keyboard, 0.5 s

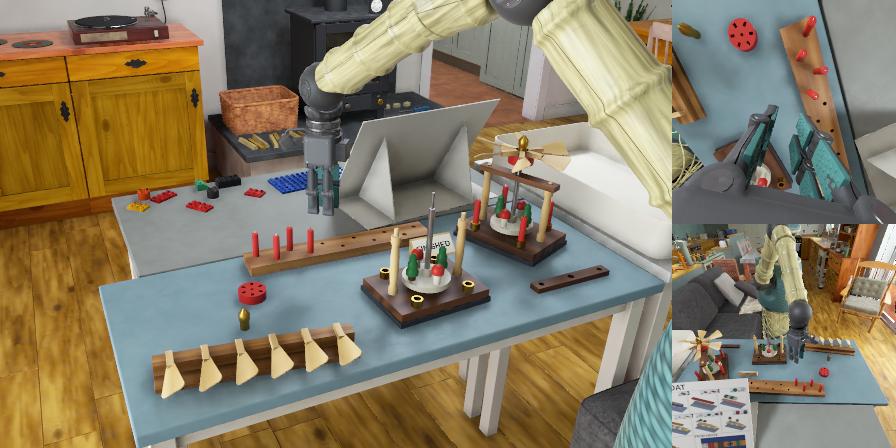R -18 538 1165, 1 100 0, 26 0 97, 27. Base. Camera 705, 1 45 89, 100 -1 0

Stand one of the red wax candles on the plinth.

> a74 f42 w61 e5
